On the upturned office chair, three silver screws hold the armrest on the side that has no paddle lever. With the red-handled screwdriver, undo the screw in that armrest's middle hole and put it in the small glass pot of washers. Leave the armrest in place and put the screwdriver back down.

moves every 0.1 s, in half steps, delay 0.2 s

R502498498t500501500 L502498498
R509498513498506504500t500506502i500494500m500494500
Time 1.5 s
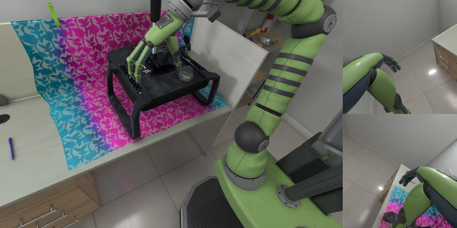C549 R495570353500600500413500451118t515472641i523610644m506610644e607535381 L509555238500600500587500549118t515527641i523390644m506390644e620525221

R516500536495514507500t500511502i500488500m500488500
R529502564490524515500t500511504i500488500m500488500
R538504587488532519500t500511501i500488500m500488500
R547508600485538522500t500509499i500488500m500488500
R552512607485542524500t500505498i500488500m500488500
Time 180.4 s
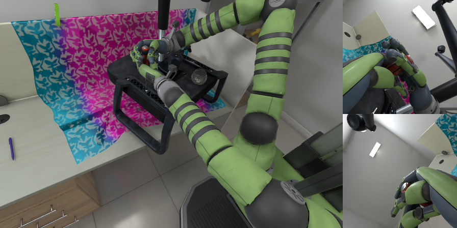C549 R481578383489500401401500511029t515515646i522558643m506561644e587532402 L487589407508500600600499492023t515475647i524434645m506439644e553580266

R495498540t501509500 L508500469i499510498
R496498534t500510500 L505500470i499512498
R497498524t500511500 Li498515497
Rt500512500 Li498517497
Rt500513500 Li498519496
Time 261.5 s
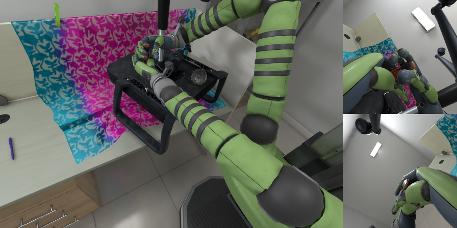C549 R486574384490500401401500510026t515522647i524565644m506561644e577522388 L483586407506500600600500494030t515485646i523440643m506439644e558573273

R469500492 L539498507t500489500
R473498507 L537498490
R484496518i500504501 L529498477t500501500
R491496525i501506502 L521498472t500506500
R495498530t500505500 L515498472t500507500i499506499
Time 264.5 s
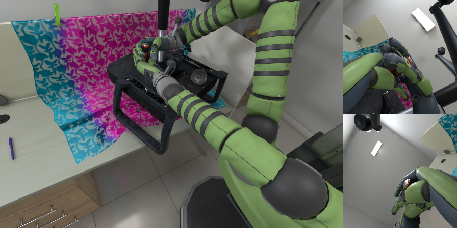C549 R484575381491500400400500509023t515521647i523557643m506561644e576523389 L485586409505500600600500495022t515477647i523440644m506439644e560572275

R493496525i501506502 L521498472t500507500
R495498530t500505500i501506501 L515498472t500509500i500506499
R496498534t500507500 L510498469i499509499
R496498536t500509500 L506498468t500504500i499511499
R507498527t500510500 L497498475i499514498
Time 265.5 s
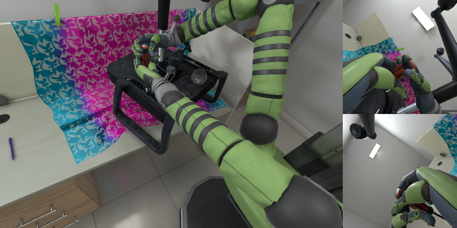C549 R483575389489500401401501511026t514521647i523561644m506561644e579527395 L485586401509500600600499491024t515478647i523440644m506439644e557570266

R518498470t500496500e491484477 L493498523i500499500
R512500463t500493501i499492499 L499498528t500494500i501494501
R506502462t500494500i499490499 L500500530t500492500i501491502
R502502462i499489498 L502500530t500491500
R493502471i498490498 L509498523t500490500i500496501
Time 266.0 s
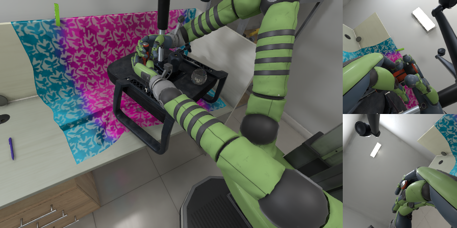C549 R487574385490500400400500510026t515523647i524566645m506561644e577523389 L483586406507500600600500493028t515485646i523445642m506439644e558573272

R485502474i498489498 L522498521t500488500
R476502481i498489498 L534498518t500487500
R469500492i498490498 L541496507
R473498507i499496499 L536496488t500494500
R484496518i500504501 L529496475t500501500
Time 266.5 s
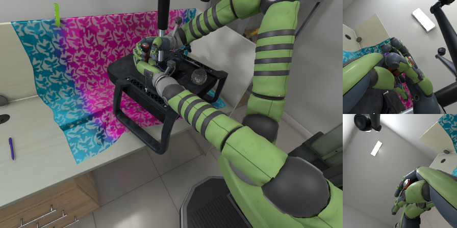C549 R484575382491500400400500509022t515522647i523556643m506561644e577523390 L485587410505500600600500495020t515475647i523439644m506439644e561571275

R491496525i501507502 L523498473t500505500
R494498532 L515498472t500506500i500506499
R496498534t500506500 L510500469t500505500i500509499
R496498536t499507500e505530541 L506500468i499512499
R507498527t499508500e505522527 L497498477i498515498
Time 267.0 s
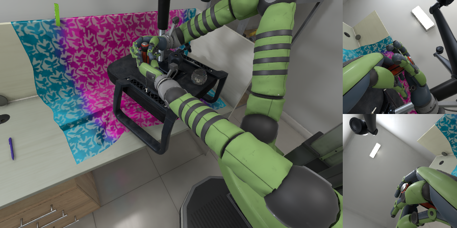C549 R481575385489500401401500511030t515516646i523560644m506561644e578525393 L488586405508500600600499492026t515476647i524431645m506439644e559569269

R520496518t500510500e505508513 L484498484i498519497
R533494508t500512500e506498499 L473496493i497520496
R540494501t500511500e505490489 L468496500i498517496
R537496490t500508500e502488482 L473498507i498510497
R527496479t501503500e497486477 L486500516i499503498
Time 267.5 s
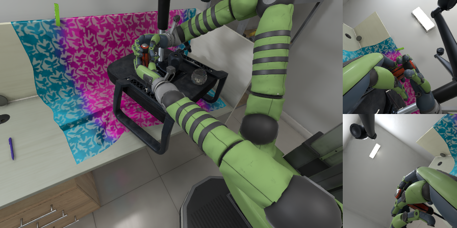C549 R483575389489500401401501511026t514520647i523561644m506561644e579527395 L485586401509500600600500491024t515479647i523440644m506439644e557570266

R518498470t500496500i499495498e493484475 L493498523t500496500i500499499
R510500463t500494500i499492498e489484475 L499498528t500493500i501492502
R507502461i499491498e485484474 L500500530t500491500i501491503
R503502460i499490498e485486474 L502500530t500490500i501493502
R502502468i498491498e488488480 L501500522t499489500
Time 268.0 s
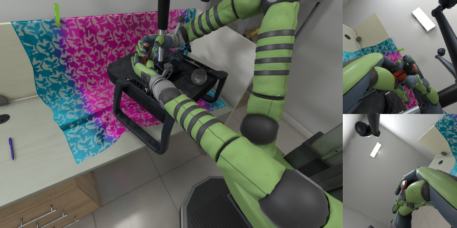C549 R487574386490500401401500510026t515523647i524566644m506561644e578523390 L483586405507500600600500493027t515485646i522447641m506439644e558573270

Ri498490498e490492485 L502500520t499488500
Ri498488498 Lt499487500i500499500
Ri498487498 Lt499486499
Ri498489499 Lt500487499
Lt500486499
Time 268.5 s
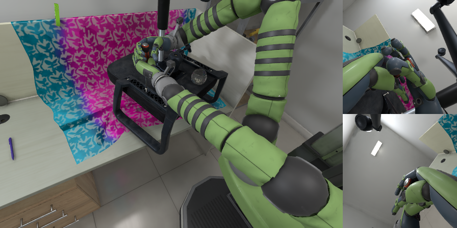C549 R486574381492500400400500508026t515521647i524563643m506561644e576522388 L483586410504501600600501496029t515483647i523439644m506439644e561572277

Ri498491499 Lt500486499
hold
hold
hold
hold
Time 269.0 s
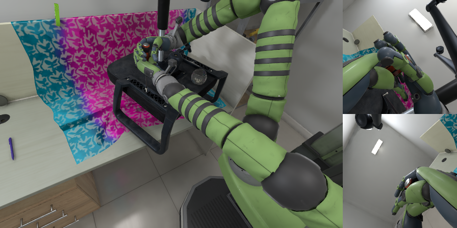C549 R486574381494501400400500506024t515521647i523560644m506561644e576522388 L484587411504502600600505496025t514479647i523439644m506439644e562572278

R510504499i498493498
Lt501490499
R508504501 L491500487
R500504502i499494499 L502498486
R489502505i499495499 L510498485t501494500i500502500m500503500
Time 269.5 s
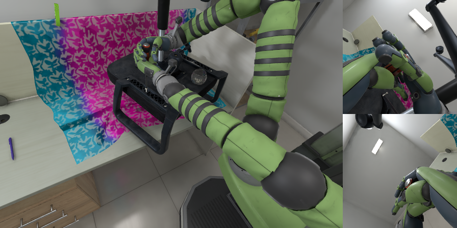C549 R486574381494501400400500506024t515521647i522559643m506561644e576522388 L484587411504502600600505496024t514478647i523439644m506439644e562572278

R489502505 L512498485t500499500i500504500m500505500
Ri500496499 Lt500501500i500504500m500505500
Ri500499500 Lt500502500i500501500m500505500
Ri501501500 L508498497i500498500m500505500
R502498498i501505501 Li500498500m500505500
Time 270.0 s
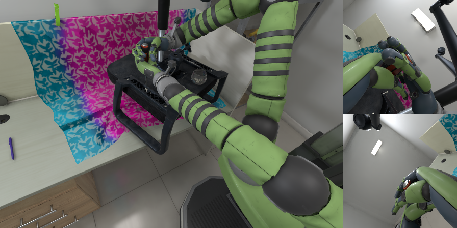C549 R484575381492501400400500508022t515521647i522555643m506561644e576523389 L485586409505500600600500495019t515477647i523442644m506444644e561571276

Ri501505501 Lm500505500
Lm500505500
Ri500502500 Lm500505500
Ri500501500 Lt500487500i499507497m499503498
Lt501472499i498515494m499505496
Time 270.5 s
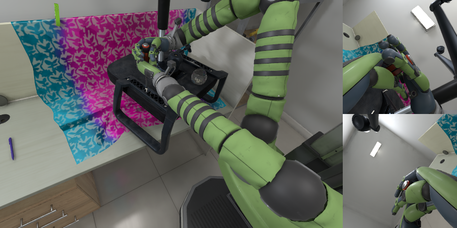C549 R484575382490500400401500510024t515521647i523560644m506561644e576523388 L486586409507500600600500493017t515478647i523440644m506452644e560572274

Lt502462495i497520491m499507494
Lt502472495i498515494m500506496
Lt502473494i498515495m500510496
Lm500511496
Lt501473494
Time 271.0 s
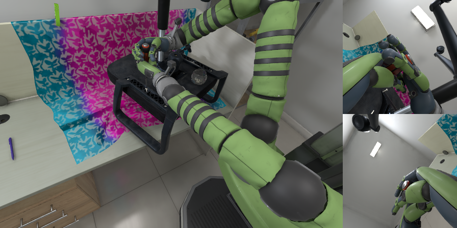C549 R484575382490500401401500510025t515521647i523561644m506561644e576523388 L486586409507500600600500493000t516461647i522451639m505456641e560572274

Lt501472493
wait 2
R504492498t500494500i500506500m500505500 L502494498
R502486498t500491500i500509500m500508500 L502490498
R502482498i500507500m500507500 L502484498t500471493i497513495
R502480498 L504482498
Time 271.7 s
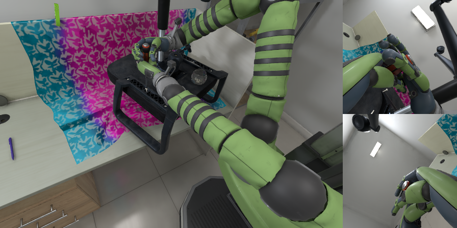C549 R484574382490500401401500510035t514516647i523566644m506566644e576522388 L486586409507500600600500493000t516462647i522452640m506458642e560572274

R504478496 L504482498
R504480496 L504482498
R504484498
hold
hold
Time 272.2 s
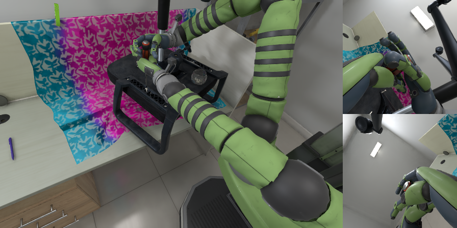C549 R484571381490500401401501510042t514513647i523569644m506569644e574520384 L486583409507500600600500493000t516462647i521451641m506458642e560571274

hold
hold
Lt499471493i499512495
hold
R504496496 L504496498
R506496497
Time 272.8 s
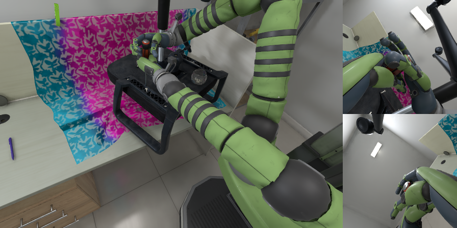C549 R484571382490500401401500510042t514513647i523569644m506569644e574520384 L486583409507500600600500493000t516462647i522452641m506458642e560571274

hold
L504498498
Lt498472493i498511496
hold
hold
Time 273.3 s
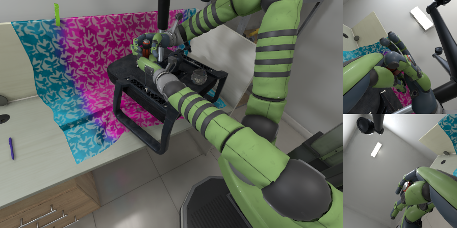C549 R484571381490500401401500510042t514513647i523569644m506569644e574520383 L486583409507500600600500493000t516461647i523452641m506458642e560571274

Rt501494499i500506500m500506500 L505498489
Rt501491499i500508500m500508500 L507498479
Rt500493499 L508498463
Rm500503500 L510496449
L513498437e498456445
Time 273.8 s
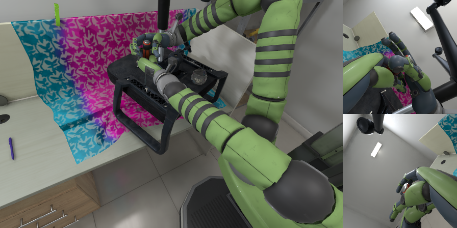C549 R484571381490500401401500510055t515506646i523576644m506576644e574520383 L486583408507500600600500493000t516461647i523452641m506458642e560570273

L515496425i497510497
L508496412
L499492401
L491490390
L485486386
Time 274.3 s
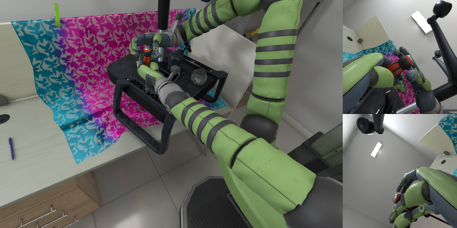C549 R484571381490500401401500510058t515505646i523577644m506577644e574520384 L488583395507500600600500493000t516461647i522451642m506458642e560562262

L483486383
L483486387
L483488391
L484488397e495500409
L485488406
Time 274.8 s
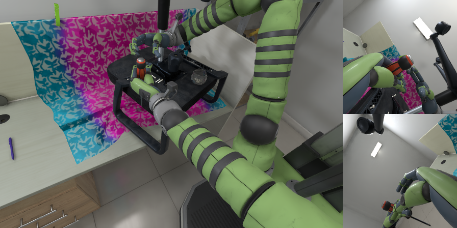C549 R484571381490500400401500510058t515505646i523577644m506577644e574520384 L484581372507500600600500493000t516461647i522451642m506458642e557557239

L488490416
L491490439
hold
Lt497471492i498510496
hold
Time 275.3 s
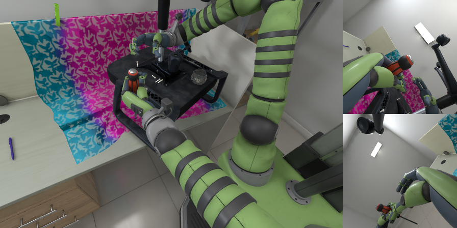C549 R484571381490500401401500510058t515505646i523577644m506577644e574520383 L482579358507500600600500493000t516461647i522451642m506458642e557557227

hold
Lt497471493i499509497
Re520508520
Re540516537
Re560526553 L504498498
Re569536562
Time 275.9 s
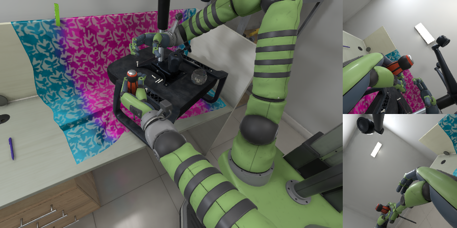C549 R484571381490500400400501510058t515505646i523577644m506577644e576521385 L482579357507500600600500493000t515461647i523451642m506458642e557557225

Re573542565
Re573548567
Re569554566
Re565558566
Re561564564
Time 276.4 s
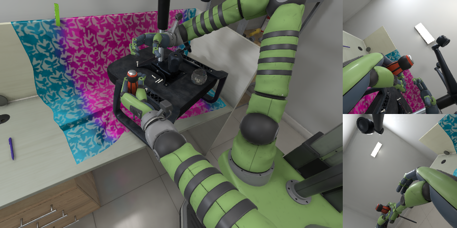C549 R484571381490500400400501510058t515505646i523577644m506577644e587526395 L482579357507500600600500493000t515461647i523451642m506457642e557557225

Re557568561
Re554572559
Re548574558
Re544574555
Re531562544
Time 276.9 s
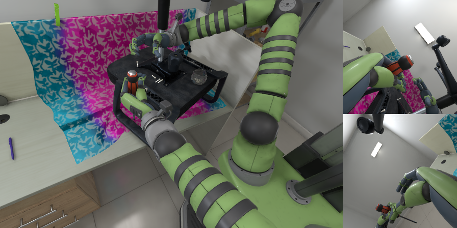C549 R484571381490500400400501510058t515505646i523577644m506577644e600541409 L482579357507500600600500493000t515460647i523451642m506457642e557558225

hold
hold
hold
hold
hold
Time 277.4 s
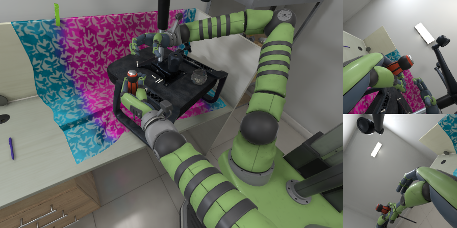C549 R484570381490500400400500510058t515505646i523577644m506577644e604548414 L482579357507500600600500493000t515460647i523451642m506457642e557557225

R506508501510502501500t500506501i500495500m500494500
R508518503520504502500t500511501i500489500m500489500
R509528505534504502500t500512501i500488500m500488500
R509536507542506501500t500512500i500488500m500488500
R507540509548504502500t500504500i500498499m500498499
R505540509550504502500t501515500i499491497m500495498 Li498508498
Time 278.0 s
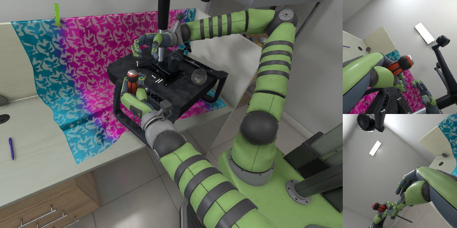C549 R484573382489507401401499511038t515515647i523567644m506567644e605547413 L482579357507500600600500493000t515460647i523451642m506457642e557557225

R501540508552500502500t500501500i500499500m500499500
R499538510552500502500t500512500i499493499m500495499
R497538508552498500500t499496500i501501502m500499501
R497540510552496500500
R497540510552496500500
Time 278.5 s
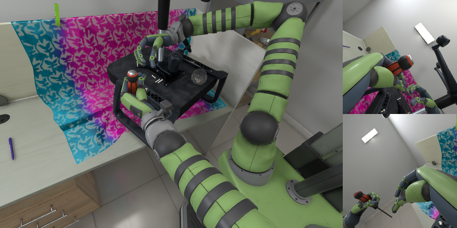C549 R485583384487538409401493512018t515526647i523558643m506560643e605539407 L482579357507500600600500493000t515460647i523450643m506457642e557558225

R497542510552494500500i500501500
R499544508553494498500
R501544506553494498500
R502546504553494498500
R504544502552496500500
